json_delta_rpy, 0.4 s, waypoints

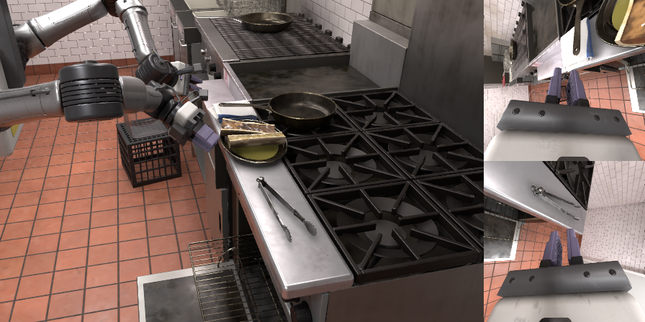R 570 -259 1111, 70 -50 -51, 29 -46 84, 13. L 587 101 1125, 75 46 -48, -21 -52 -83, 13. Base. Camera 411 -1247 1639, 20 84 -50, 97 -23 0

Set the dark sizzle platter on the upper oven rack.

{"right": {"position": {"x": 19.2, "y": 51.9, "z": -36.7}, "rotation": {"roll": -16.1, "pitch": -10.4, "yaw": 24.9}}, "left": {"position": {"x": 7.8, "y": -3.1, "z": -45.1}, "rotation": {"roll": 18.7, "pitch": -8.4, "yaw": -23.2}}, "base": {"forward": 0.0, "left": 0.2, "turn_left": 0.0}}
